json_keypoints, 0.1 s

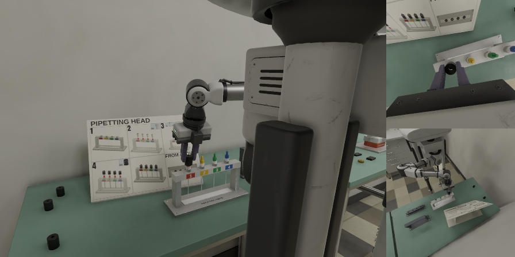R 626 -53 176, 29 -4 -96, -13 -99 1, 25. Base. Camera 11 322 449, 82 -52 -24, -54 -84 1
{"arm": {"points": [591.7, -47.7, 290.5, 629.2, -30.6, 175.5, 623.4, -75.4, 175.8]}, "base": [0.0, 0.0, 0.000]}

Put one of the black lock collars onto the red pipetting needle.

{"arm": {"points": [591.6, -47.7, 285.5, 628.5, -35.5, 170.6, 624.0, -70.5, 170.8]}}
